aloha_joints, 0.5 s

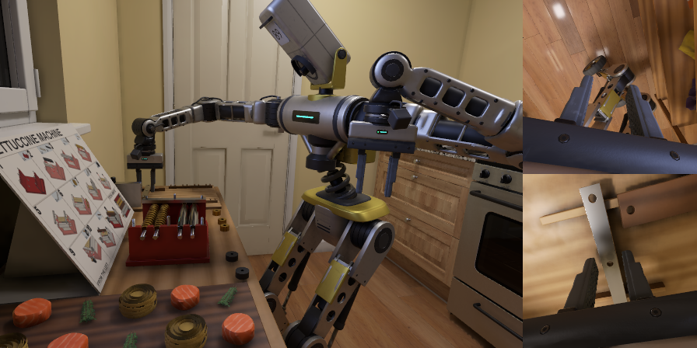R joints 90 62 -102 86 -90 78 -48, 471 -382 38, 0 -1 -100, 95 -31 0, 30. L joints 120 100 -91 142 -70 111 -94, 220 340 197, 0 0 -100, 64 -77 0, 40. Torso joints 338. Base. Camera 709 703 341, -53 -82 -22, -84 54 5
[2.091, 1.749, -1.582, 2.483, -1.214, 1.939, -1.643, 0.36, 1.565, 1.087, -1.777, 1.502, -1.563, 1.365, -0.836, 0.27, 0.338, 0.000, 0.000, 0.000]

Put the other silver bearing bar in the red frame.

[2.091, 1.749, -1.582, 2.484, -1.214, 1.939, -1.642, 0.36, 1.553, 1.092, -1.774, 1.501, -1.560, 1.345, -0.842, 0.00, 0.338, 0.000, 0.000, 0.000]
